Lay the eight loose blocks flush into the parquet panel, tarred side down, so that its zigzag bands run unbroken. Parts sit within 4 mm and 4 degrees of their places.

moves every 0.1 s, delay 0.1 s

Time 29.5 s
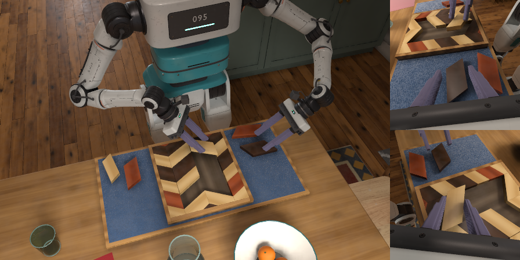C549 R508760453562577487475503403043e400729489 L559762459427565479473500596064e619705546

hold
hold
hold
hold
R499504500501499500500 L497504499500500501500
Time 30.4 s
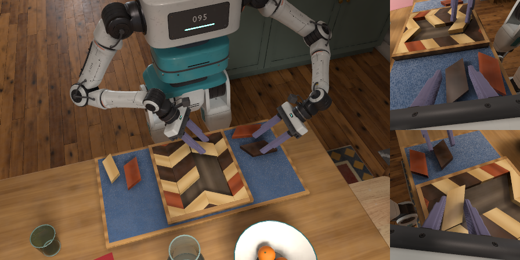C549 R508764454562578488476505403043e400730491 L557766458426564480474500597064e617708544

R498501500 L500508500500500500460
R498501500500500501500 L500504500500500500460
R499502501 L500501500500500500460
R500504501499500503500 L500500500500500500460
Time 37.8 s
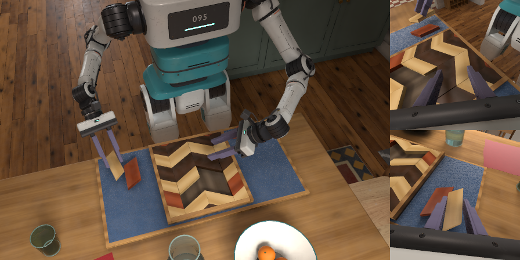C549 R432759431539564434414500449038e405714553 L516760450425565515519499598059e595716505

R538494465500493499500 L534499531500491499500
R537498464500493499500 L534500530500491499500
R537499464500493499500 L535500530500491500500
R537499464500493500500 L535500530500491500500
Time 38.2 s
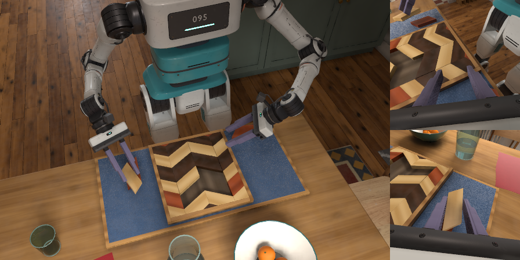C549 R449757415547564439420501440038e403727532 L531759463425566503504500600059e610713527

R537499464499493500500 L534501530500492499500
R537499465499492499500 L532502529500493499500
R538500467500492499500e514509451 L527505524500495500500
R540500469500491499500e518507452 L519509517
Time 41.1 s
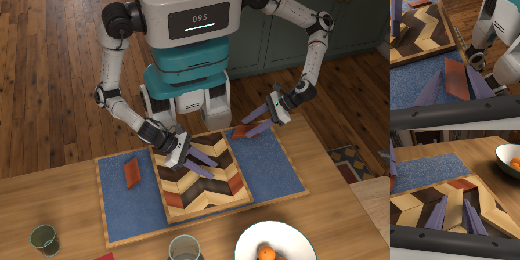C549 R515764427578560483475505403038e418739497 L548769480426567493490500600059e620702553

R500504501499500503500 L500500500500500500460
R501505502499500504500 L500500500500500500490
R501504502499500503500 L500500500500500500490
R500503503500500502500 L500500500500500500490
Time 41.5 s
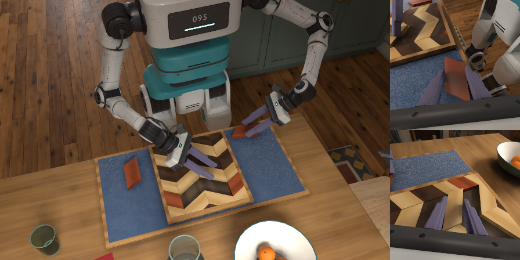C549 R515765428576562482475503403038e418739497 L548769480426567493490500599050e620702553

hold
hold
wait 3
R500500500499500501510
R500500500499500501506
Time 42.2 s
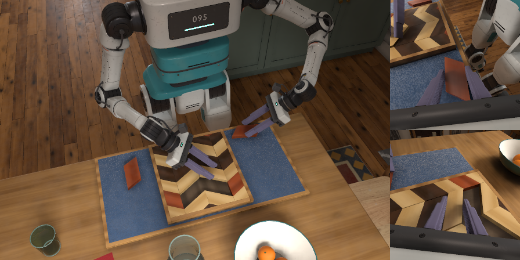C549 R515766428575564482475502403038e418739497 L548769480426567493490500599050e620702553

R500500500500500500500
hold
R497495498500501500500
R492486496500503500500
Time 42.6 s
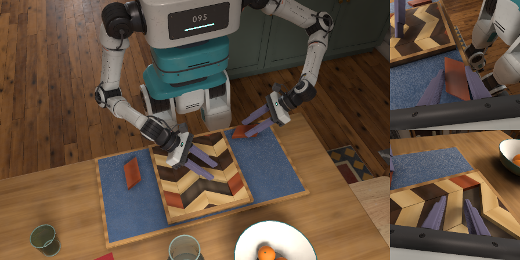C549 R515766428575564482475501403044e419739497 L548769480426567493490500599050e620702553

R487483484500506500517
R484487466499511499500
R485493453499514499500e511501489 L499493499
R488497448499514500500e516502484 L498480496
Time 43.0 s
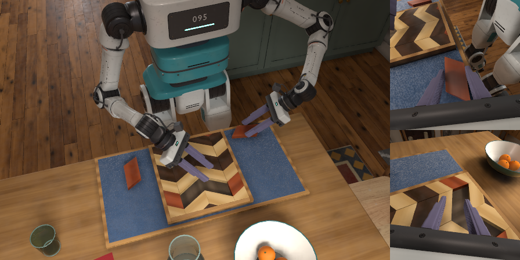C549 R510760420573564474465501406044e418738495 L548769480426567493490500599050e620702553

R488499447499514500500e516501482 L491473487500497500500
R486500448499516499500 L480474474499492500500
R483500456499517499500 L472481463498489500500
R477500468499518500500 L468491457498488500500
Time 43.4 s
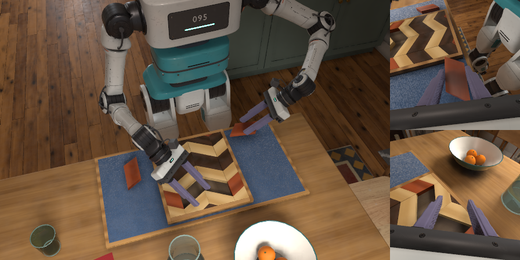C549 R505759397566563458446501416061e425739488 L543759474427568488484500599050e620702550

R471499486498518500500 L467497455498486500500
R464499506498518500500 L467499455497485499500
R461500522499516499500e499505549 L467500456497485499500
R462500531499514499500e497501555 L467500456497485499500
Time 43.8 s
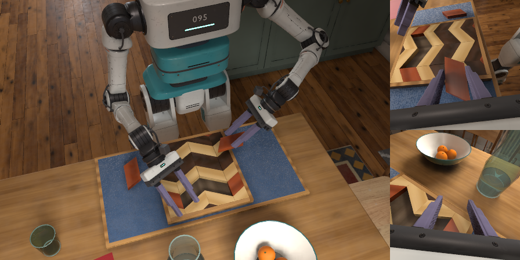C549 R492759390552561441425500434061e426740495 L529757454432568472465503594050e613712538

R464501535499512500500e494496557 L468500455497485499500e465527471
R466500537499511500500 L468500456498485499500
R466500538499510500500e500486559 L468501456498485499500
R466501539499509500500e506481560 L469501456498486499500
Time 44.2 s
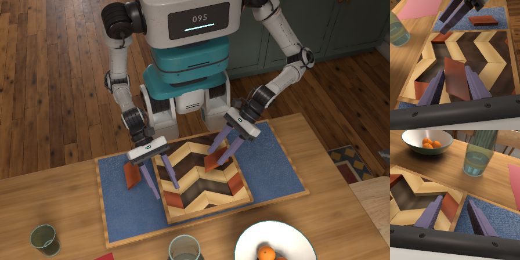C549 R475759405540560431414500450061e424739520 L514757434441567456445507583050e598723524

R466501539500509500500e508476559 L469501457498488499500
R466500538500509500500e514472556 L470503459498490499500
R464501535499510500500e512468551 L475508466498493499500
R462502531499510500500e506466544 L484513478
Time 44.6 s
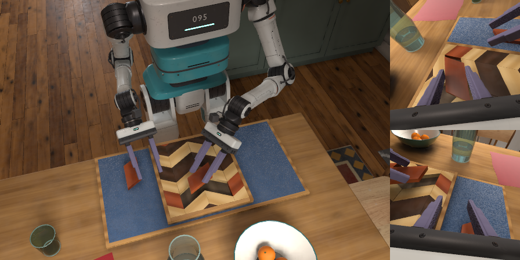C549 R460759422530559425407499462061e428728546 L500757415451567444431510572050e579729510

R466504522500508500500e504474529 L492512488
R473508510e497487514 L498507496
R483508503500501500500
R493504500
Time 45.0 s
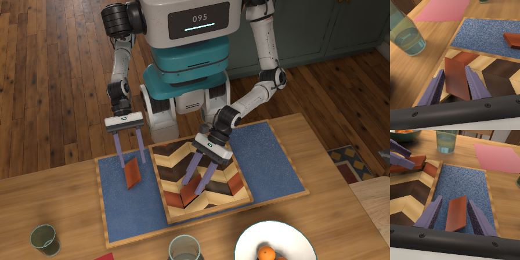C549 R446760432522559422404499473061e428717560 L495761408453566442429511570050e572729506

hold
L500501500
hold
hold
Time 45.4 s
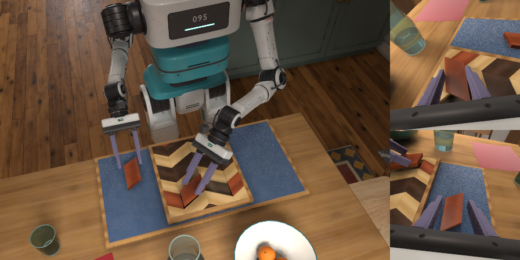C549 R443762432521559422404499473061e427717560 L495761408453566442429511570050e572729506

R501505498 L500501500501499500500
R502511496500500499500 L500503499502498500500
R501514496 L500504499
R500513497 L500504500
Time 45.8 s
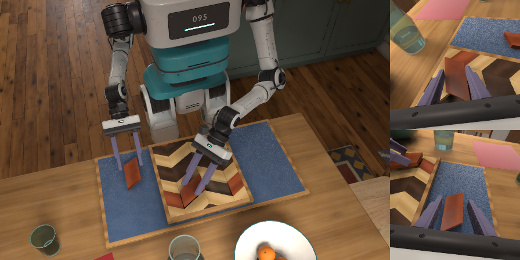C549 R444764431522559422404500473061e427718559 L495762408454567442428510569050e572729506

R500511499 L499503502
R500507500500500500460 L498501503
R500504501500500500460 L499501502501500501500
R500501500500500500460 L500502501502500502500
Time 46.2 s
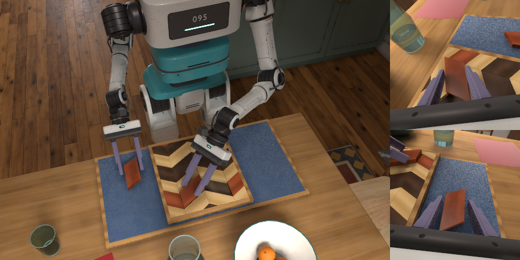C549 R444769431522559422404500473061e426719558 L495763409454567442428509569050e571729507

R500500500500500500460 L500504500503500503500
R500500500500500500490 L501506499504500504500
R500500500500500500490 L500505498504500504500
R500500500500500500490 L500503498503500503500
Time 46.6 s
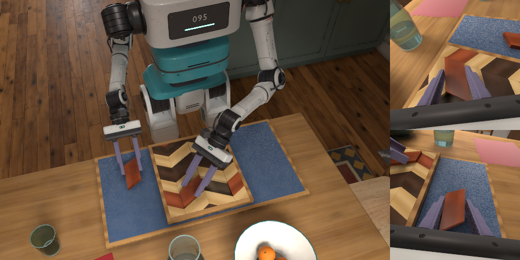C549 R444769431522558422404500473050e426719558 L495765409451568446428503569050e572729506

hold
hold
hold
hold
L500500500500500501510
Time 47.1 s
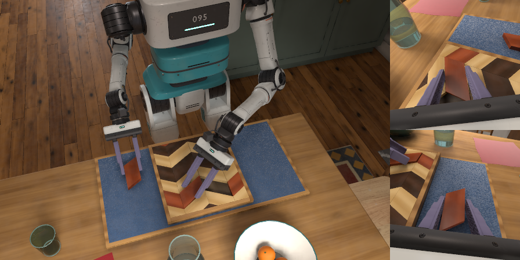C549 R444769431522558422404500473050e426719558 L495766408449568448428499569050e572729506

L500500500500500501506
hold
hold
hold
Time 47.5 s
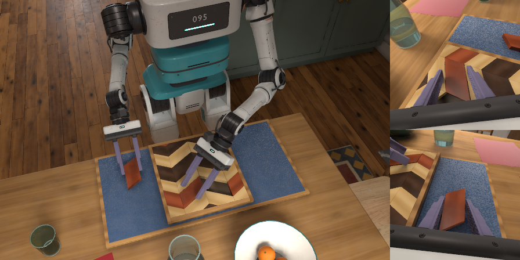C549 R444769431522558422404500473050e426719558 L495766408448568448428499569058e572729506

L500500500
R501493500 L501494501
R503481499 L503482502500501500500
R511474491500498500500 L512474508500503500540
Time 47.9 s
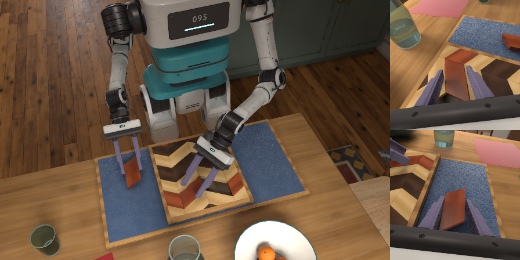C549 R444767431522558422404500473050e427719558 L495764409448568448428499569056e572729506

R524475477500493500500 L523473517500506500540
R533481466499490500500 L533479523500508500540
R535488461499490500500e496533449 L538486527499509501540
R535494460499490500500 L541491529499510501534
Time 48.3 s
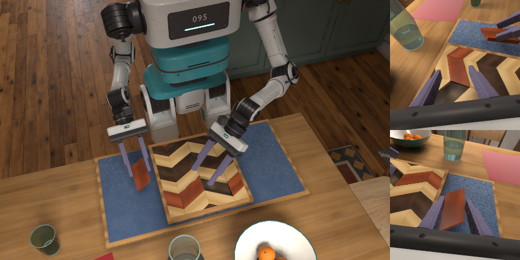C549 R455758419530558424407500463050e429728547 L506753417443567452435499576077e583726509

R535497459499491500500 L541493530500511501500
R535499459499491500500 L541494530500511501500
R535500459499490500500 L541494530499511501500e530487529
R535499460499490500500 L542494530499511501500
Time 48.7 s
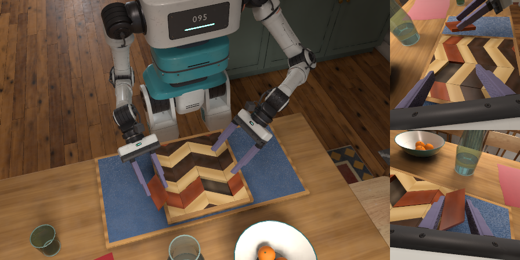C549 R471757401541557429414499450050e429739523 L525750430436566461447499585100e601720520

R536499461499489500500 L542494530500510501500
R538500465498487500500 L542494529500509501500
R540500470498485500500 L541494529500509501500
R539500483498483500500e501495461 L536494526500507501500
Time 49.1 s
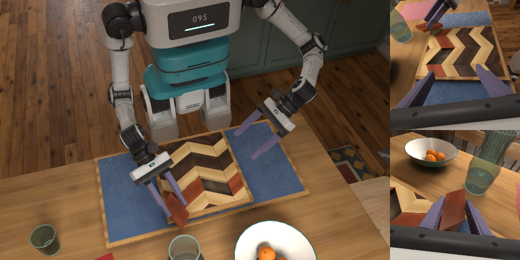C549 R487757384553556437424498435050e430741498 L543747443430564470460500592100e612713534

R535500502498482500500 L528496520
R528500523498482500500 L518498513
R522500541499482500500 L507499506
R519500551499482500500
